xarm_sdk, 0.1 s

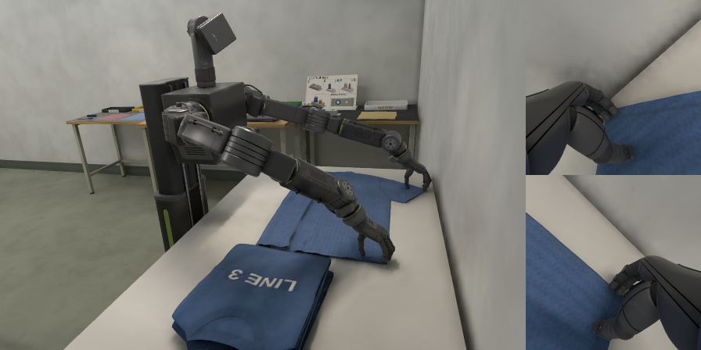R 602 -184 16, 0 0 -100, 100 1 0, 44, tips 12 11 105, 17 67 105, 3 68 105, -11 68 102, -23 69 92. L 722 318 16, 0 0 -100, -100 -1 0, 44, tips 13 -11 105, 18 -68 105, 3 -68 105, -11 -68 102, -23 -69 92. Base. Camera 646 -1082 583, -34 88 -34, 94 34 -8
right.set_servo_cartesian([601.8, -184.0, 16.0, -179.9, -0.1, 90.5])
right.set_gripper_position(463)
right.move_thumb(12.5, 10.9, 104.5)
right.move_index(17.3, 67.3, 104.9)
right.move_middle(3.4, 67.6, 105.1)
right.move_ring(-10.7, 68.2, 101.8)
right.move_little(-22.9, 69.2, 92.1)
left.set_servo_cartesian([721.9, 317.6, 15.8, 180.0, -0.2, -89.7])
left.set_gripper_position(463)
left.move_thumb(12.6, -11.2, 104.6)
left.move_index(17.6, -67.6, 105.4)
left.move_middle(2.8, -67.7, 105.2)
left.move_ring(-10.5, -67.9, 102.1)
left.move_little(-23.1, -69.3, 91.9)
base.move(0.0, 0.0, 0.0)

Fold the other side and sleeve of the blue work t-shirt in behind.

right.set_servo_cartesian([601.8, -184.1, 12.7, -179.9, -0.1, 90.5])
right.move_thumb(12.6, 11.0, 104.5)
right.move_index(17.3, 67.5, 104.9)
right.move_middle(3.5, 67.7, 105.1)
right.move_ring(-10.7, 68.3, 101.8)
right.move_little(-22.8, 69.4, 92.1)
left.set_servo_cartesian([721.0, 318.0, 12.7, 180.0, -0.2, -89.6])
left.set_gripper_position(465)
left.move_thumb(12.6, -11.0, 104.6)
left.move_index(17.5, -67.8, 105.4)
left.move_middle(2.9, -67.8, 105.1)
left.move_ring(-10.5, -68.1, 102.1)
left.move_little(-23.1, -69.5, 91.8)
base.move(-0.2, 0.0, 0.0)
